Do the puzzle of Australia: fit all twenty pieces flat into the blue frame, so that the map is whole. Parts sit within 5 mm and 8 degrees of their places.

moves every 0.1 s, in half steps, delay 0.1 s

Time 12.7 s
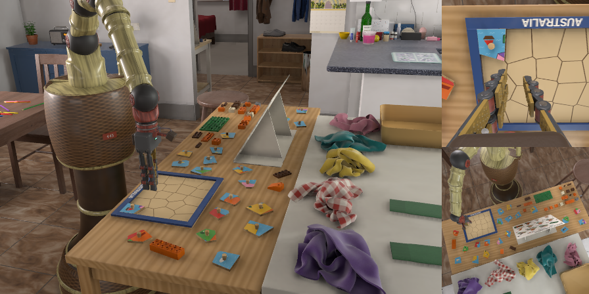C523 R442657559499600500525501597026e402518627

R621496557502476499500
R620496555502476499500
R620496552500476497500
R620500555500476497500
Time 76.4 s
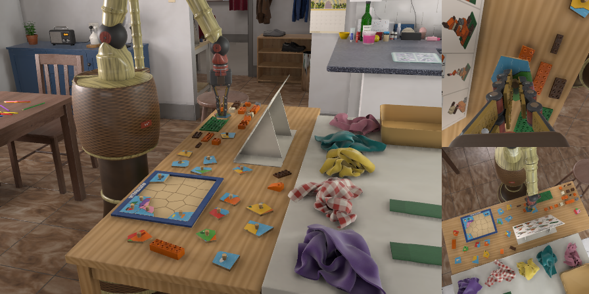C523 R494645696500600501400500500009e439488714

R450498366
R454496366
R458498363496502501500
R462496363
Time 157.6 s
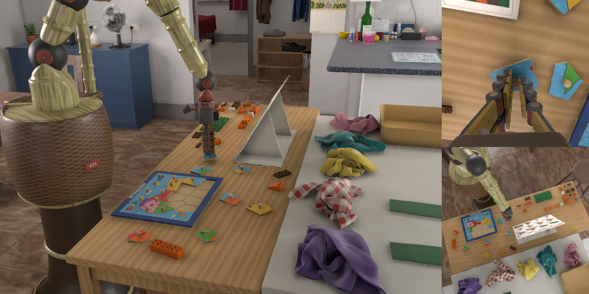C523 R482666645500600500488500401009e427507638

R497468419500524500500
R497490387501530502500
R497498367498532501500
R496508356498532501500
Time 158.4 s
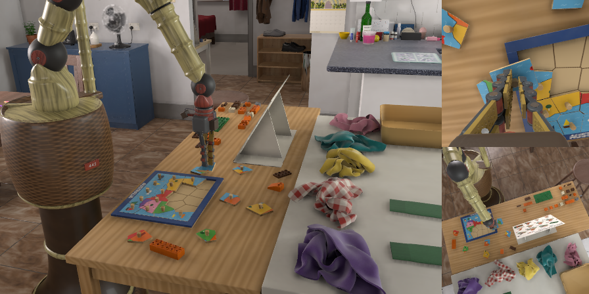C523 R481662601500600501452501412009e425505612

R498512460497512500500
R499504481497506500500
R498498494
R497496500499500498500
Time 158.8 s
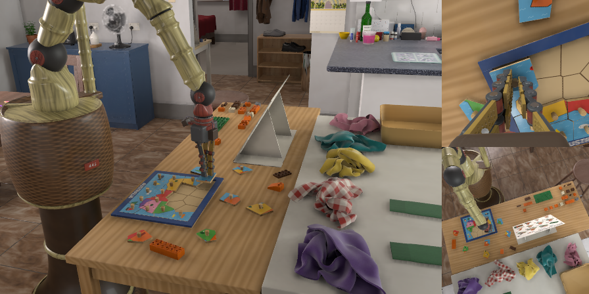C523 R481665591499600500443500418009e426508606

hold
hold
R496508501
R494518502
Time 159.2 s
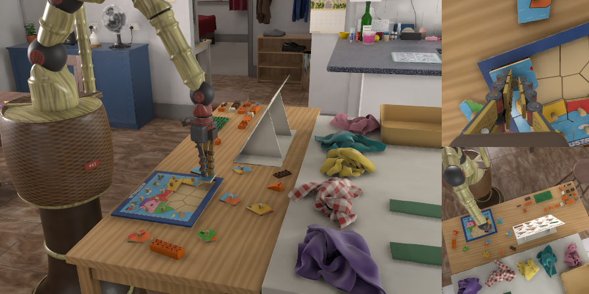C523 R481665591500600500443500418009e426508606

R492520503
R497514502
R496512501
R497512500
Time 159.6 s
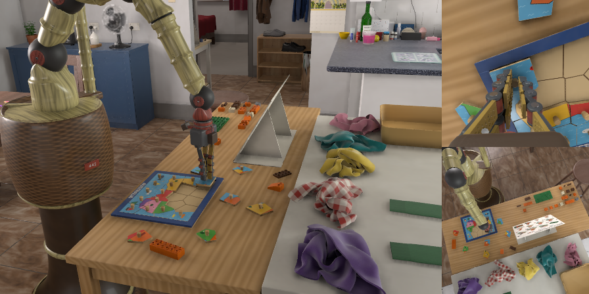C523 R481669592500600500443500418009e427510606

R498508501
R500504503
R500502503
R498502501
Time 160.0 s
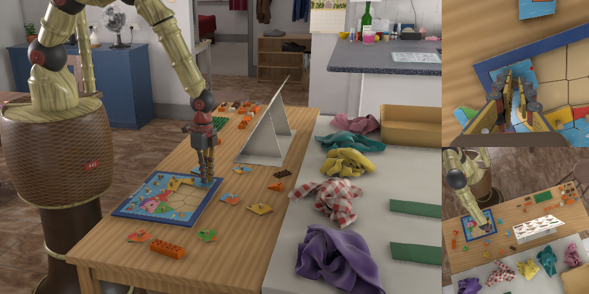C523 R481671592500600500443500418009e429512606

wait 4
R497498500500500500516
hold
hold
hold
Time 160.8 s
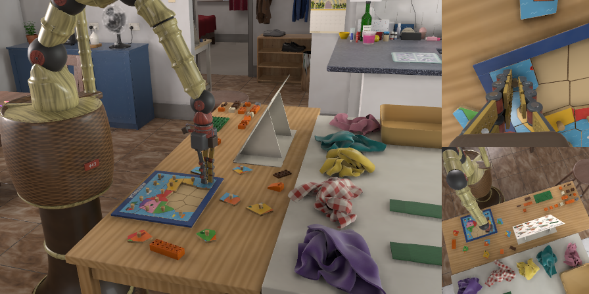C523 R481672592500600500443500418009e429513606

hold
hold
hold
hold
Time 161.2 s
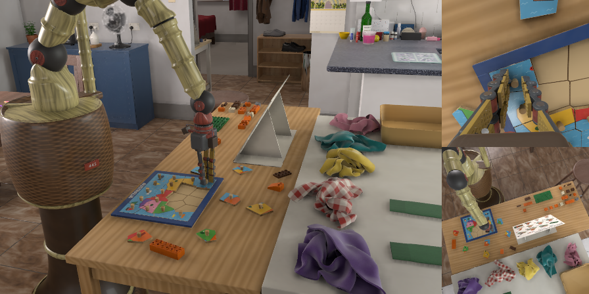C523 R481672592500600500443500418024e429513606

hold
hold
R498478501
R499458498
R507438493
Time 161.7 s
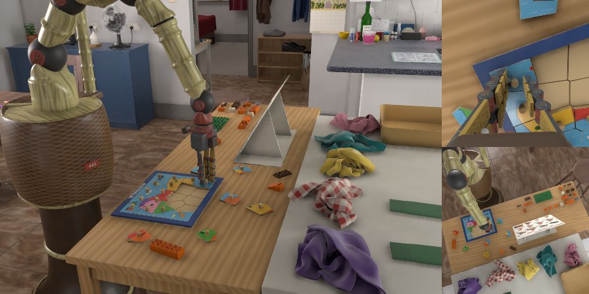C523 R481671592500600500443500418025e429512606

R513436484500498500500
R532450465500496500500
R549472448
R570490429501496502500
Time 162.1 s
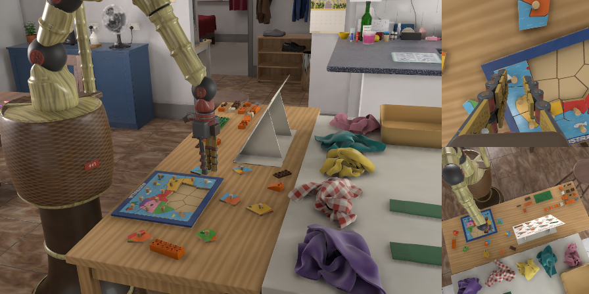C523 R485660589501600500444500417025e425506605

R585496416500496500500
R591498407499496498500
R591498407499496498500
R591502407499494498500
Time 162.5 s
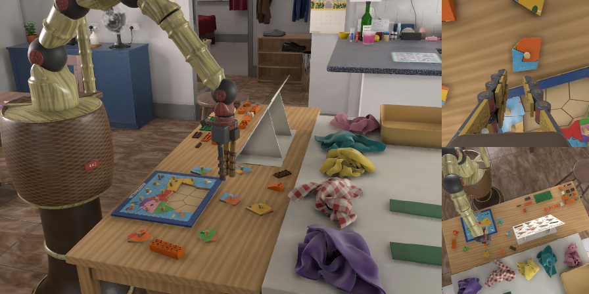C523 R501659572499600500447500415025e432515597

R587510412
R575516423499496498500
R561516437498496497500
R539512458
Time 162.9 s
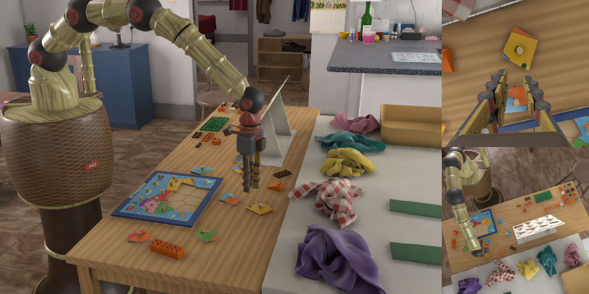C523 R519662555499600501449500414025e440532588

R523506477498498497500
R509500489
hold
hold
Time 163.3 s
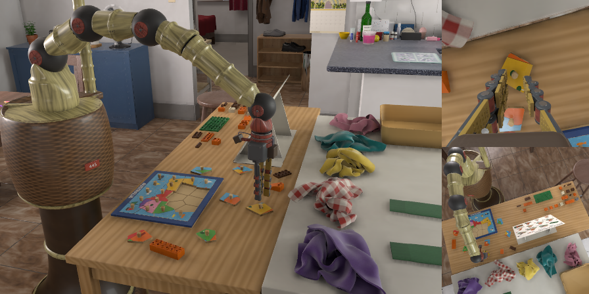C523 R526664548499600500451500413025e443540585

hold
R497514502
R497532502
R495544503
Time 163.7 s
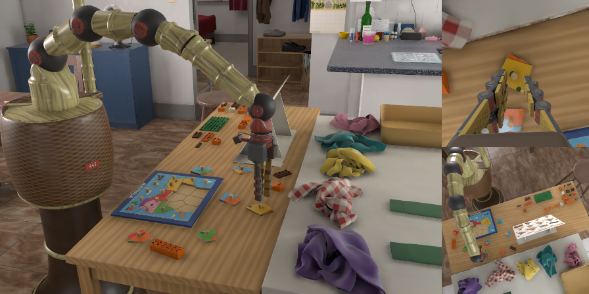C523 R526665548500600500451500413025e443541585

R498536501500500500475
R496522501
R496506501
R496498501
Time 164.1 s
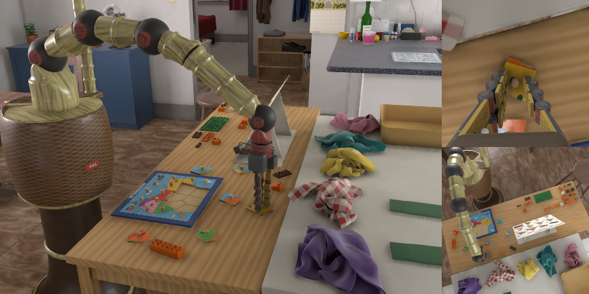C523 R526673548499600500451500413025e444547585

hold
hold
hold
R497474500
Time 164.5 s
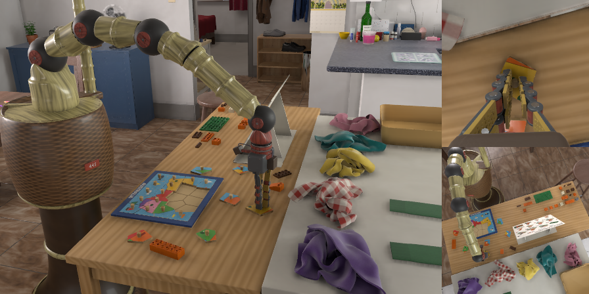C523 R526673548500600500451500413010e444547585

R496452501
R489426505500506497500
R475422513500512500500
R459436522500522500500
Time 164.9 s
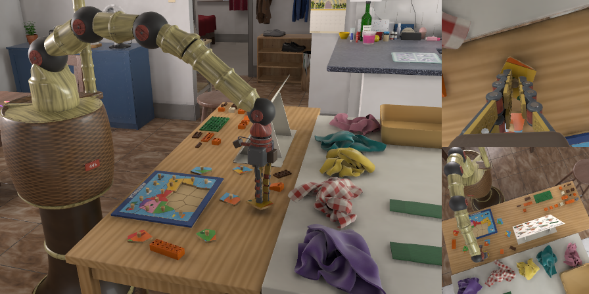C523 R525666549500600500450500413009e443540585

R440464533501532502500
R416488544501540502500
R403494553501544502500
R393494560501546502500
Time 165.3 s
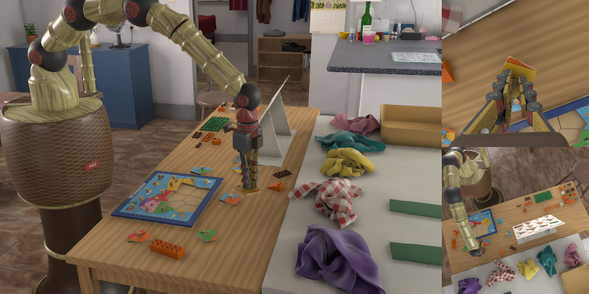C523 R514658555501600500433500426009e436524589

R387496562501546502500
R387496562501544502500
R389502561501544502500
R391508560501544502500
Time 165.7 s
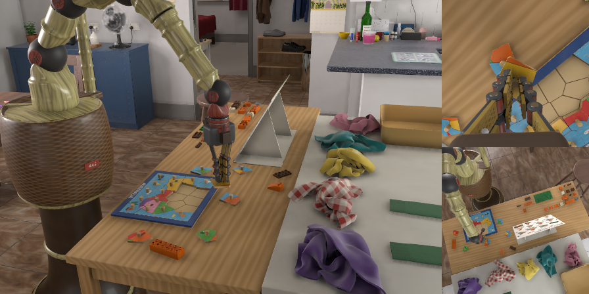C523 R492658567501600499413500451009e427510595

R394518558501544502500
R408522550501542502500
R426524540501538502500
R450520526501528502500
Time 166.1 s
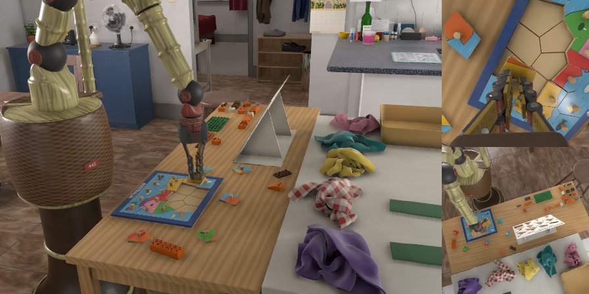C523 R471661579500600499402500480009e419503599

R467514516502518499500
R485506506502510499500
R492500503
hold
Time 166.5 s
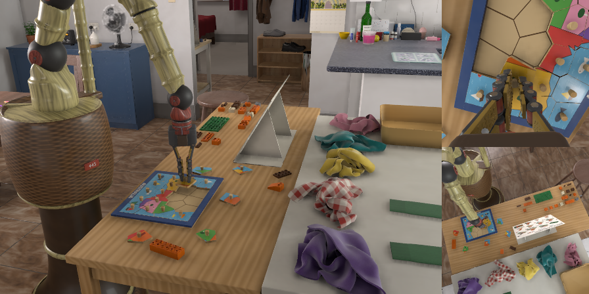C523 R464665583500600500400500495009e418503600

hold
R498508501
R497518502
R496522501
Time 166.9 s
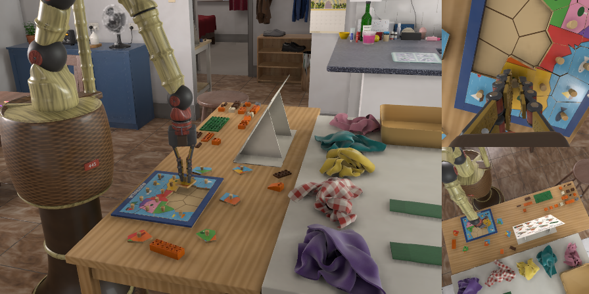C523 R464666583500600500400500495009e419503600

R497514500
R496512501
R496512501
R497508502
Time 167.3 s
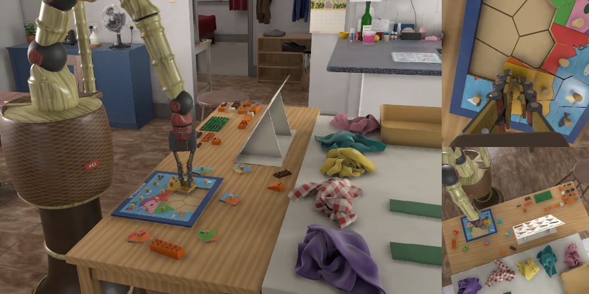C523 R464670583500600500400500495009e420507600

R498504504
R498500504
R497500502
hold
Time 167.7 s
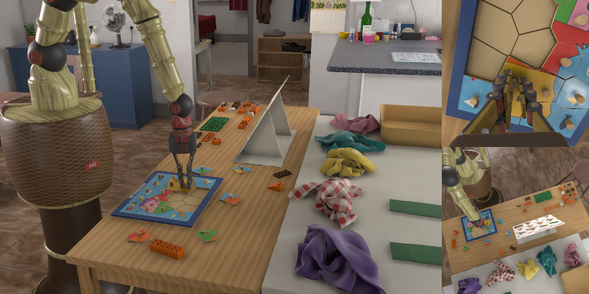C523 R464672584500600500400500495009e421508600

R497498500
hold
hold
R497498500500500500516
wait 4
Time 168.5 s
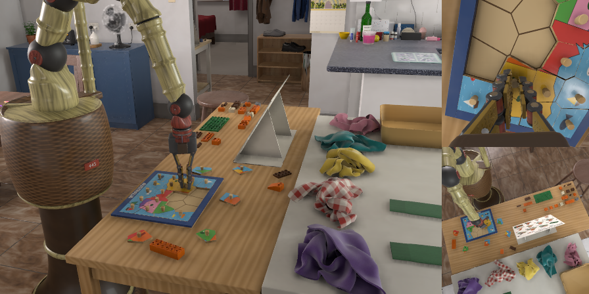C523 R464672584500600500400500495010e422508600

hold
hold
hold
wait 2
R499480498
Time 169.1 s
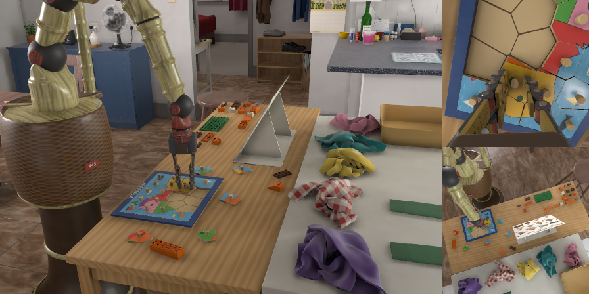C523 R464672584500600500400500495025e422508600

R498460501
R502442510
R502440528
R515454553
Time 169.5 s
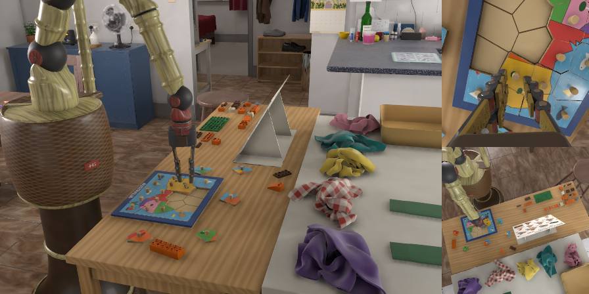C523 R464665585500600500400500495025e419503601

R524476579
R533496606
R538506620
R535512615
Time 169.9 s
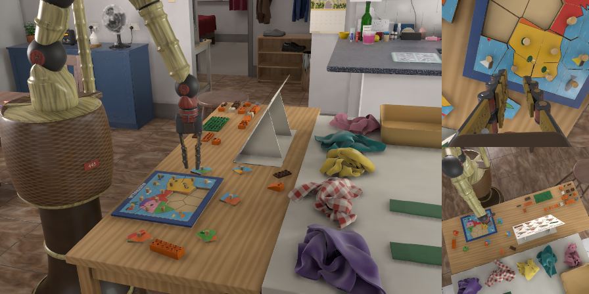C523 R470661603500600500400500495025e419500611

R526512596
R519508565
R508506539
R502502516
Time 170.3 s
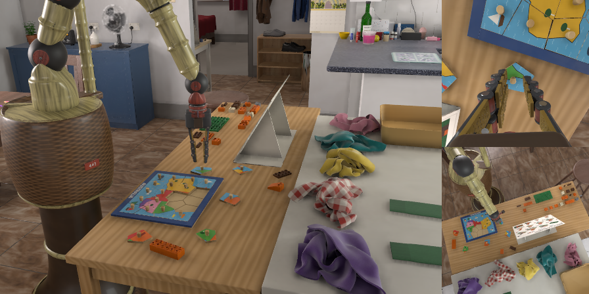C523 R475664621500600499400500495025e423503623

hold
hold
R500516503
R499534506
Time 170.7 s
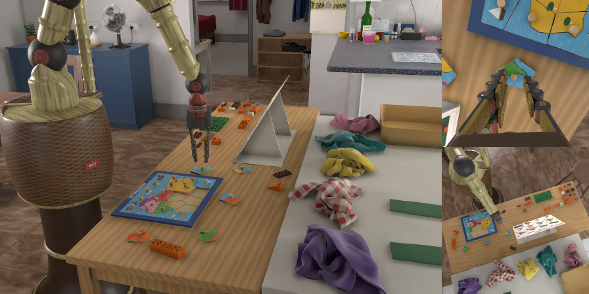C523 R476664622500600500400500495025e424503624

R499544506
R500536503500500500475
R498522501
R496508501
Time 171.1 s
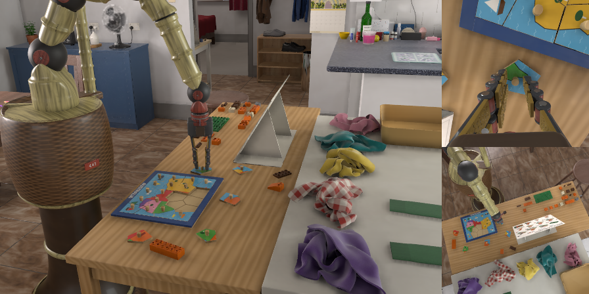C523 R476673623499600500400499495025e428510625

R497500500
hold
hold
hold
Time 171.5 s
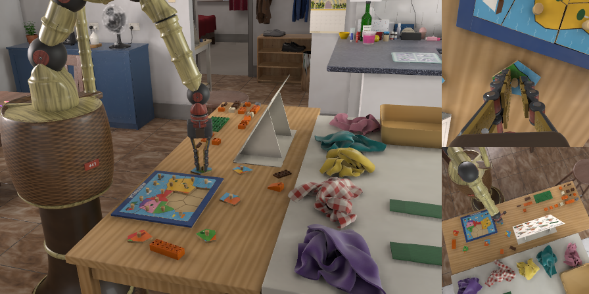C523 R476674623500600500400500495011e429511625

hold
hold
hold
R497474500
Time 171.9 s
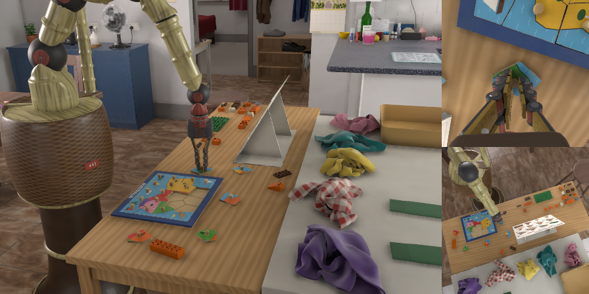C523 R476674623500600500400500495009e429511625

R497450500499498498500
R498426494499490498500
R494422487500476500500
R493438473501454502500
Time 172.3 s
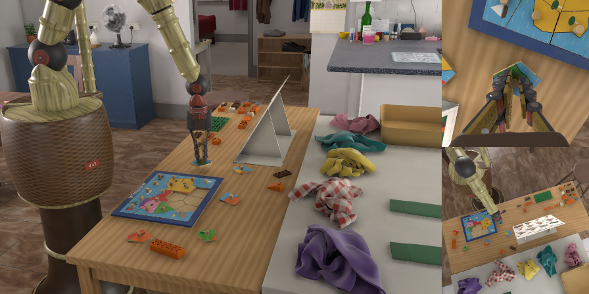C523 R476664622501600500400501491009e425505625

R491466460500432503500
R490488444500416503500
R490494434500410500500
R488496428500406500500
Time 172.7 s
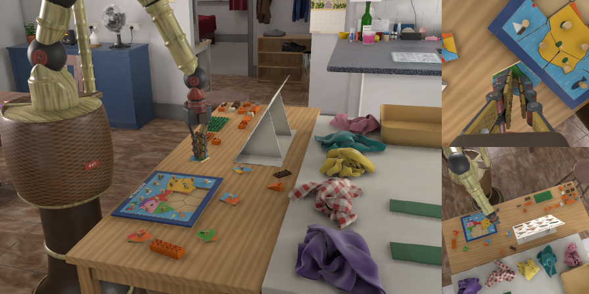C523 R475658613500600500417500444009e420499620

R487496426499404498500
R485496427497404500500
R485496427498406501500
R487496426498404501500
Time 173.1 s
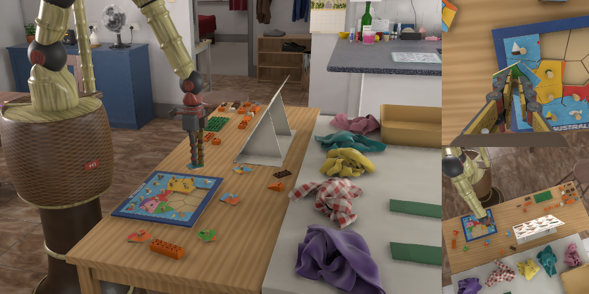C523 R472658598500600500469500405009e419499611

R488498423500404500500
R486498424499404498500
R485496427499406498500
R485496427497406500500
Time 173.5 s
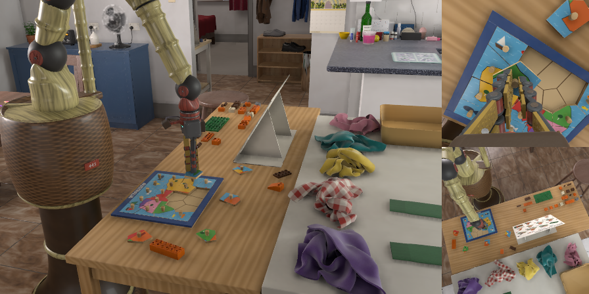C523 R470658583500600501535501406009e418500602

R487496426498404501500
R487500426498404501500
R487502426500404500500
R488508428499406498500
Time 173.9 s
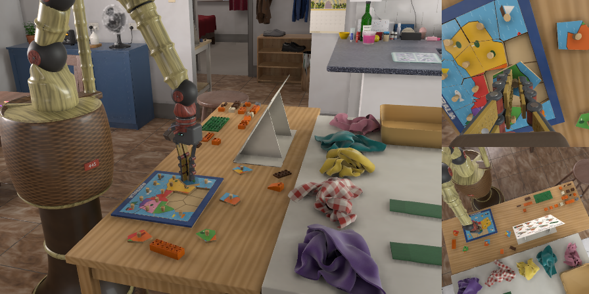C523 R468658568499600501586501449009e416501594

R488516430499406498500
R487524440499410498500
R488526452499420498500
R493522469497440500500
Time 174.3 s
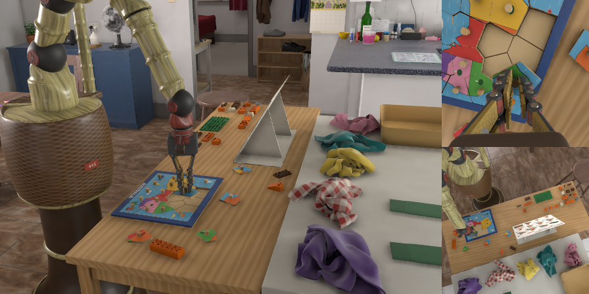C523 R466662554500600501599500511009e416505585

R493514480497462500500
R497504492500482500500
R496500498500494500500
hold
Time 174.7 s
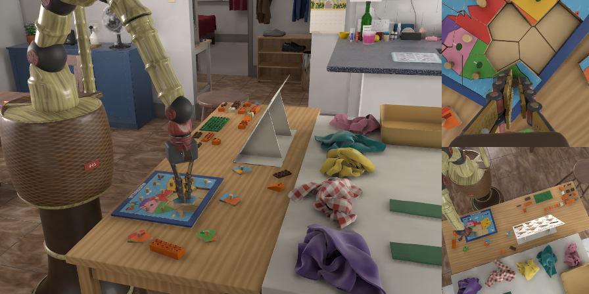C523 R466665551500600500594500534009e417508582

hold
R500508500500498500500
R502520499500494500500
R502522499
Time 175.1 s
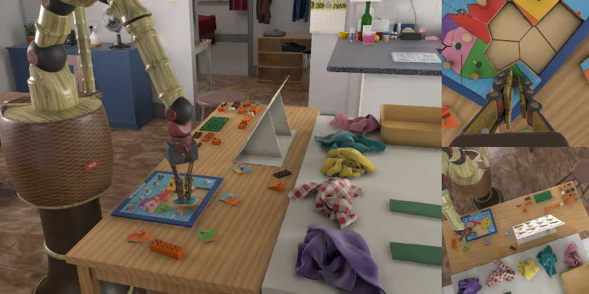C523 R466667551499600500594501535009e417509582

R502516499
R496512501
R496510501
R498506497
